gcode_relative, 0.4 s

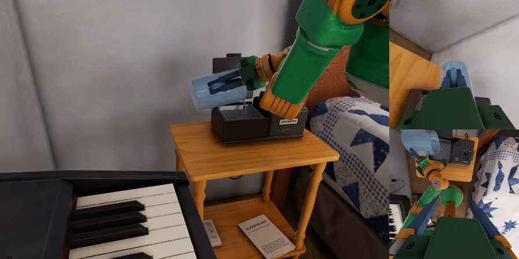R 329 -14 1005, 0 0 -100, 0 -100 0, 80. L 475 204 763, 55 70 -46, 52 14 84, 12. Camera -235 458 1015, 86 -24 -46, -26 -96 2

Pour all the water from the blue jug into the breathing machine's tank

T2 G91 G1 X0.2 Y-1.8 Z1.9 A3.4 B0.0 C0.2 S0.0
